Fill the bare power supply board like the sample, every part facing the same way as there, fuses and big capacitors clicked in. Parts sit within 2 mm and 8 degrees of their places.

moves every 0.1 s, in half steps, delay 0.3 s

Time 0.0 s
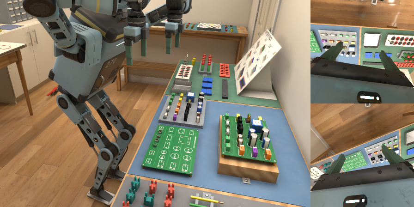C528 R483579485500600500540500592110e408520463 L521585543500600501540499592110e535541617

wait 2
B500498500
B501495500
B501492501
B502490501
B502488501
B502486500
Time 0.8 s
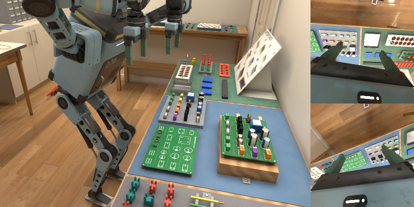C528 R483579483500600500540500592110e408520462 L521585541500600501539499592110e535541616

B502484501
B503481501
B504479501
B504477501
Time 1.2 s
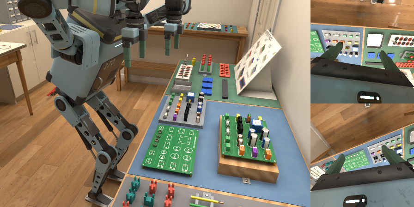C528 R482579478499600500540500592110e407520457 L519585536500600501539499592110e534541612

B504476502
B504474502
B504472502
B505470502
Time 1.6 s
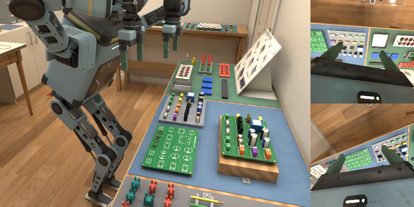C528 R480579468499600500539500592110e405520446 L517585526500600501539499592110e531541601

B505469502
B505467502
B505466502
B506465502
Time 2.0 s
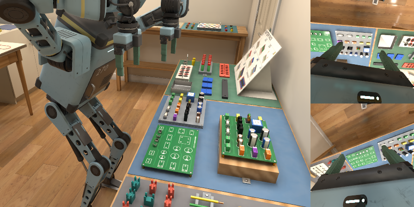C528 R477579455500600500539500592110e403520433 L514585514500600501538499592110e527541588

B506464502
B506463502
B506462502
B506461502
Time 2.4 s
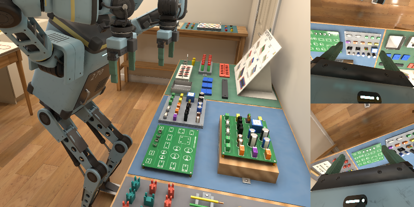C528 R474579440500600500538500592110e400520417 L511585499500600501538499593110e524541574

B506461502
B506461502
B506461503
B506461503
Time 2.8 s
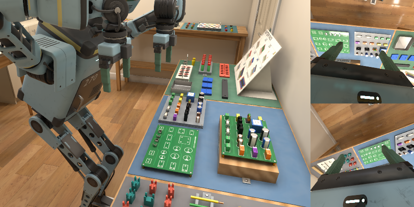C528 R471579424500600500537500593110e397520400 L507585483500600501537499593110e519541558

B507460502
B507461502
B506461502
B506462502
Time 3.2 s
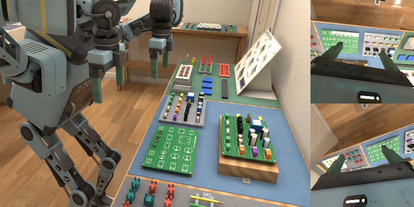C528 R468579409500600500537500593110e395520387 L504585468500600501536499593110e516541545

B506463502
B506463503
B506464503
B505465502
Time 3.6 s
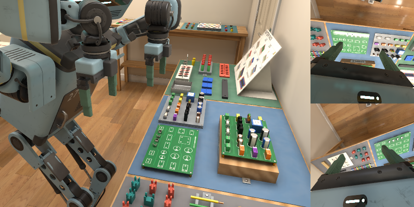C528 R465579390500600500536500593110e391520366 L500585450500600501536499593110e512541525

B505467502
B505468502
B505469502
B505471501
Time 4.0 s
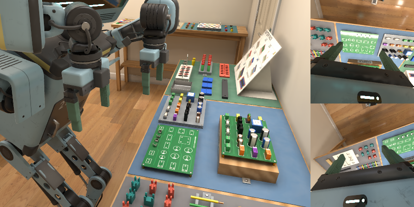C528 R463579377499600500536500593110e389520354 L498585437500600501535499594110e509541514

B504473501
B504474502
B504476502
B504478501
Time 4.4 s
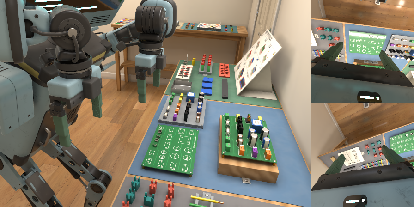C528 R461579363499600500535500594110e387520338 L495585423500600501535499594110e505541498

B503480501
B502482501
B502485501
B502487501
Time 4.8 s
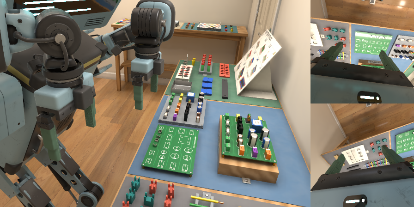C528 R459579353499600500535500594110e386520328 L494585413500600501534499594110e503541488

B502489501
B502491500
B501494500
B500496500
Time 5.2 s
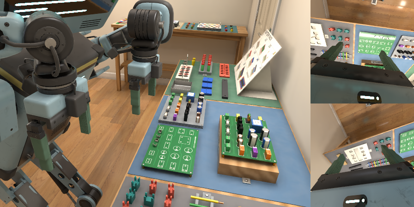C528 R458579347500600500534500594110e385520322 L492585408500600501534499594110e502541483

hold
hold
hold
E501500
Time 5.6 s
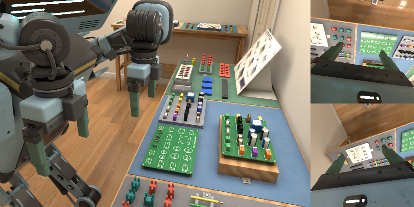C528 R458579345500600500534500594110e384520320 L492585406500600501534499594110e502541481

E514499
E539498
E571496
E603495
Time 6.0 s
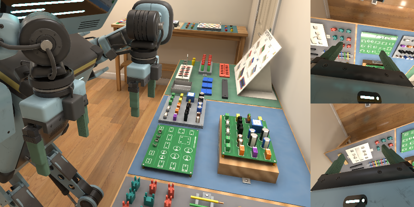C528 R458579346499600500534500594110e384520320 L492585406500600501534499594110e502541481

E628494
E643493
E648493
E640493
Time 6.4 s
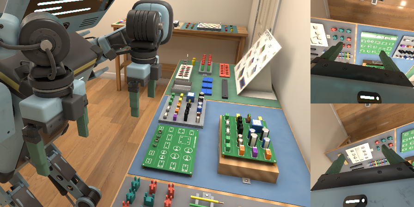C528 R458579346499600500534500594110e384520320 L492585406500600501534499594110e502541481

E622494
E593495
E558497
hold
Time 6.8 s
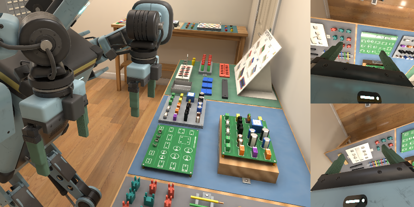C528 R458579346500600500534500594110e384520320 L492585406500600501534499594110e502541481

hold
hold
hold
hold
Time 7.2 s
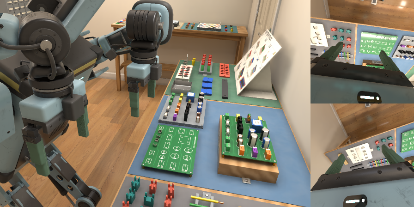C528 R458579346500600500534500594110e384520320 L492585406500600501534499594110e502541481

hold
L503500508500500500460
L508500521500500500460
L517500541500498500460
L523500556500498500460
L524500568500498500461
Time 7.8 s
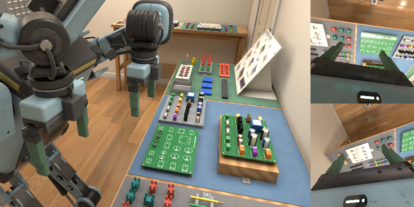C528 R458579345500600500534500594110e384520320 L492585407500600501534499594096e502542483

L526500573500498500500e505504575
L528500574500498500500
L528500574500498500500
L530500575500496500500
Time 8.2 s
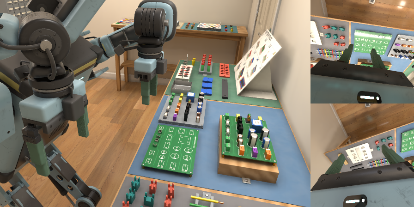C528 R458579346500600500534500594110e384520320 L497585420500600500533499595039e504543497

L530500575
L528500574502498501500
L528500574502498501500e486512569
L528500574500498500500
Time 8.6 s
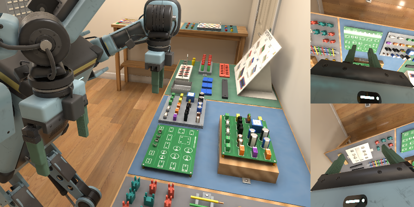C528 R458579346500600500534500594110e384520320 L504585437500600500530500595036e504547514

L527500576500498500500
L528500574500496500500
L528502574
L528512574
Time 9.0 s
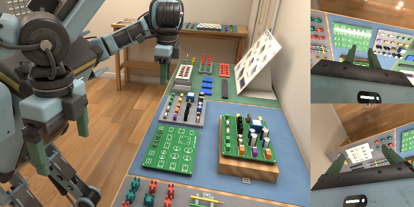C528 R458579346500600500534500594110e384520320 L509585451500600500529500596036e502549525

L530524575500498500500e472522557
L530540575500496500500e470528557
L530556575
L528576574501498498500
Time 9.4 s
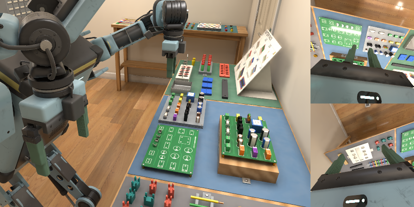C528 R458579346500600500534500594110e384520320 L516587470500600500527501596036e496556542

L528590574
L527594572502496501500
L525588566
L522574554
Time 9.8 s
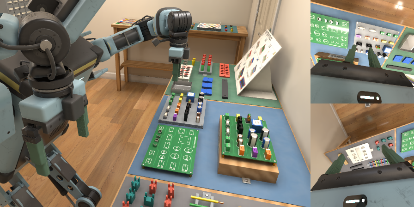C528 R458579346500600500534500594110e384521320 L522601486500600500525500597036e488567555

L514556537
L507538519
L504522506
L500510500
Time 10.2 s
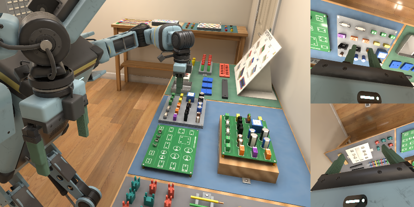C528 R458579346500600500534500594110e384521320 L527619500499600500524500597036e482574562

hold
hold
hold
L500504500500498500500
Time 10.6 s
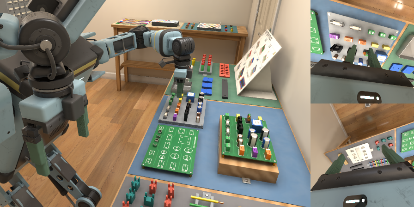C528 R458579346500600500534500594110e384521320 L528623501500600500524500597036e482575562

L501510498
L498520499
L498530499e502500501
L500538500
L501540498
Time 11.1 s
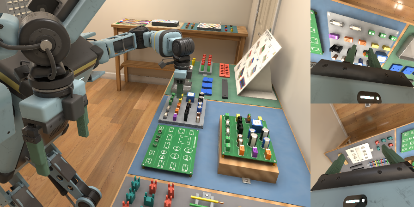C528 R458579346499600500534500594110e384521320 L528625501500600500523500597036e482575562

L500540500
L500532500
L500522500
L500514500
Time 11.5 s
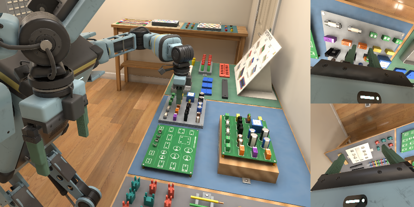C528 R458579346500600500534500594110e384520320 L528632501499600500523500597036e482576562

hold
hold
hold
L500500500500500500495
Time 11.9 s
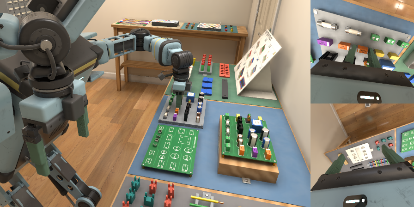C528 R458579346499600500534500594110e384520320 L528638501500600500523500597036e482577562

hold
L500500500500500500495
L500500500500500500495
L500500500500500500495
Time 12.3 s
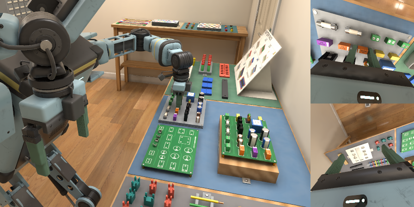C528 R458579346500600500534500594110e384520320 L528638501500600500523500597031e482577562

hold
L500498500500500500495
L499496502500500500504
L501488503
L500480500
L499464493500506500500
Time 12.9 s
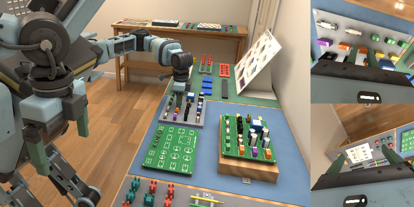C528 R458579346500600500534500594110e384520320 L528637501500600500523500597028e481577562

L500444480502518501500
L499442458502538501500
L498454431500562500500e542476462
L496472412500580500500e553476447
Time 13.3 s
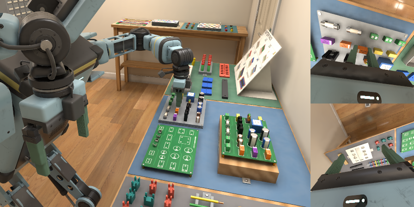C528 R458579346499600500534500594110e384520320 L527633500500600500525500597028e482577562

L496488402500590500500e558484436
L497500395499594502500e559490428
L497500395497596501500e555492422
L495500395498596499500e548492419
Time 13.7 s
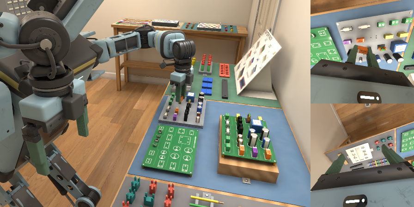C528 R458579346499600500534500594110e384520320 L527622484499600501570500571028e494571550

L495500395498596499500e545494411
L497500395498596499500e540496408
L497502395498596499500e533498407
L497502395498596499500e528500405
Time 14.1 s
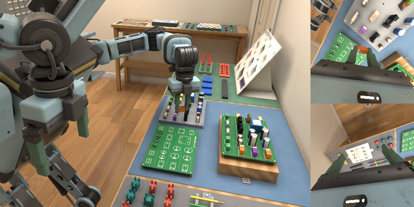C528 R458579346499600500534500594110e384520320 L526622461499600500600501506028e505569531

L496500397500596500500e521500400
L496500397500598500500e515504399
L497500395498598499500e508506400
L496510397498594499500e502510400
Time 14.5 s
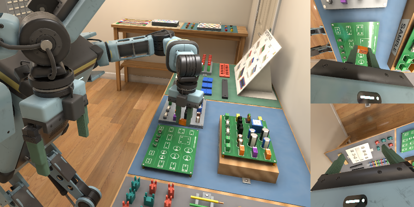C528 R458579346499600500534500594110e384520320 L526623440499600500583501445028e510569516

L497518400499592497500e495514405
L497532415499580497500e492520417
L498542437498558499500e491520437
L501542463498536499500e494522464
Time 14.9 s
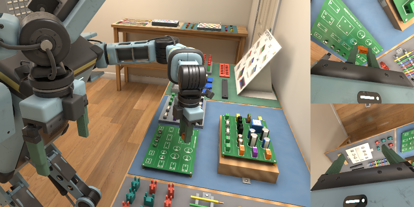C528 R458579346499600500534500594110e384520320 L525623417498600501525502403028e512570493

L502530486498516499500
L502516496500504500500
L500506500
hold
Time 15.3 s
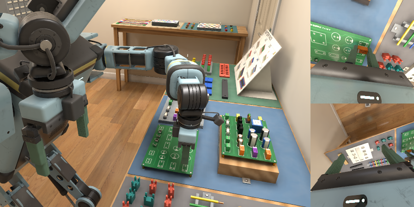C528 R458579345499600500534500594110e384521320 L524632402499600501477501403028e510576478

hold
hold
L500504500498500499500
L499508502
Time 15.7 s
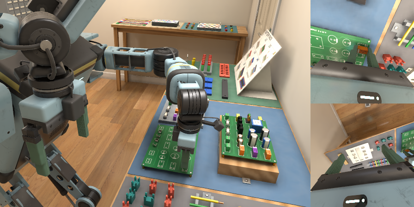C528 R458579346500600500534500594110e384521320 L524634402499600501477501403028e510576477

L499512502
L500512500
L500512500
L500512500
L500508500
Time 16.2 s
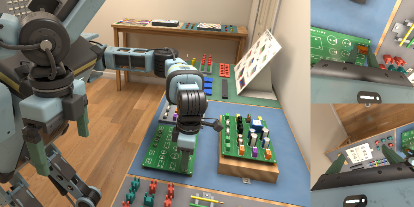C528 R458579346500600500534500594110e384521320 L524636403500600501477500403028e510578478

hold
hold
L500502500500500500510
L500502500500500500506
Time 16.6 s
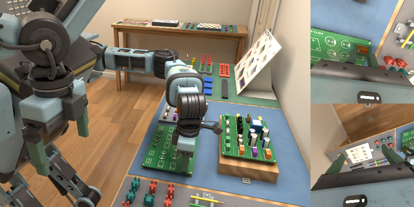C528 R458579346500600500534500594110e384521320 L524637402500600501477500403028e510578478

hold
hold
L500494500
L500482500
L499468502
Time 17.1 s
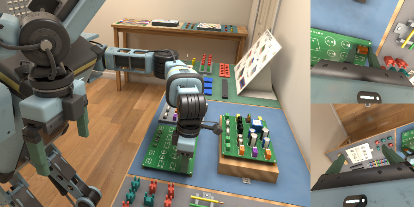C528 R458579346499600500534500594110e384521320 L524637402500600501477500403034e510579478

L500454504
L505456518
L511472538e506478536
L518488561499500502495
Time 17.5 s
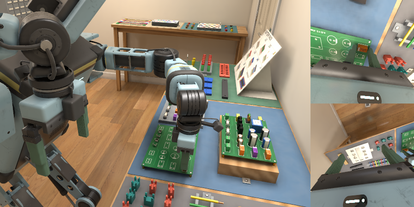C528 R458579346499600500534500594110e384521320 L524632403500600500477500403034e510576479

L524496581
L527502596
L528500598
L528498598e495496588
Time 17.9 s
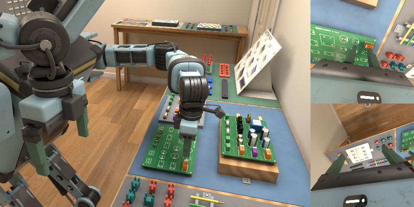C528 R458579345500600500534500594110e384520320 L526627411500600500477500403029e512573486

L528498598e491494584
L528498598e486500584
L528500598e483500576
L528500598
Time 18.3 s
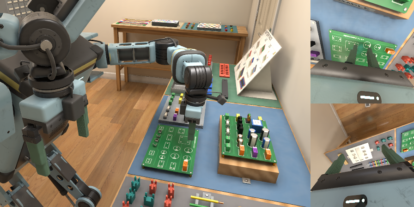C528 R458579346499600500534500594110e384520320 L533627435499600500477500403029e511573511

L529498597501500498500
L528504598
L529500597
L527500596e469502558
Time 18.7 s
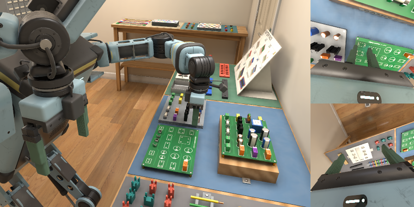C528 R458579346500600500534500594110e384520320 L539627456499600500477500403029e506574528

L526500593e469500554
L523504581e475500541
L517508558
L513506534
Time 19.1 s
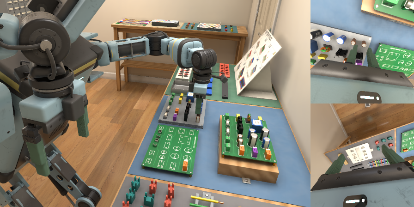C528 R458579346500600500534500594110e384520320 L545627478499600500476500403029e500575542

L504510515
hold
L500502500
hold
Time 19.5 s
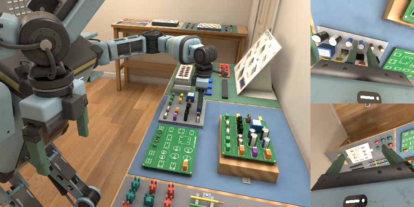C528 R458579346500600500534500594110e384520320 L549628489499600500477500403029e497576546

hold
L500512500
L498524499
L498530499
L500530500
